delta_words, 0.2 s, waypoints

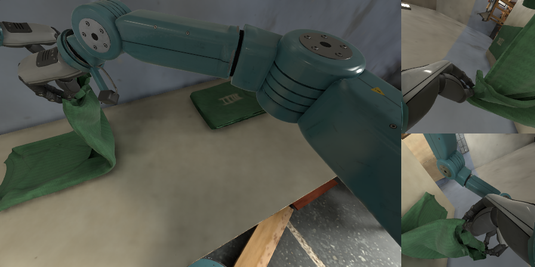R -306 212 295, -40 85 34, -91 -33 -24, 0, tips 13 42 123, 21 54 125, 4 54 124. L -396 212 483, 2 85 52, -79 33 -52, 0, tips 14 -42 122, 22 -54 125, 2 -54 125. Base. Head 0 49. Camera 512, 0 75 66, 100 0 0

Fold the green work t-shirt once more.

R right 8 away 4t507530485i498478489m501489494 L right 7 away 3t506470484i497523489m502510495 B497506500
